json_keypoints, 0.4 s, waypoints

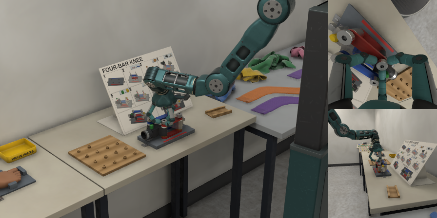R 514 35 81, -1 -2 -100, -10 99 -2, 27, tips 0 -22 136, 18 10 136, -20 11 136. Base. Camera -677 1552 1052, 56 -71 -42, -79 -62 -1
{"arm": {"points": [514.8, 36.7, 201.0, 516.4, 11.4, 81.4, 511.5, 58.0, 80.7], "thumb": [0.0, -22.0, 135.5], "index": [17.6, 10.1, 135.8], "middle": [-19.7, 11.4, 135.9]}, "base": [0.0, 0.0, 0.000]}

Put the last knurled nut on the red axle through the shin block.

{"arm": {"points": [522.0, 39.1, 222.1, 523.6, 11.3, 102.5, 518.7, 63.0, 101.7], "thumb": [0.0, -24.1, 135.5], "index": [20.4, 11.8, 135.8], "middle": [-21.4, 12.2, 135.9]}, "base": [0.1, 0.0, 0.001]}
